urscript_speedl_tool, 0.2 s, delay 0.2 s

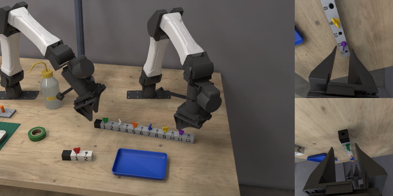R -200 652 834, 54 83 -13, 24 -1 97, 50. L 128 642 767, 1 100 0, 65 -1 76, 33. Camera 710, 1 57 82, 100 -1 0

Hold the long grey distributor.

speedl(in_tool([-0.002, -0.001, 0.001, 0.00, -0.01, 0.00]), a=5) # right
rq_move(83) # right
speedl(in_tool([0.000, -0.001, 0.003, 0.00, 0.01, -0.03]), a=5) # left
rq_move(144) # left
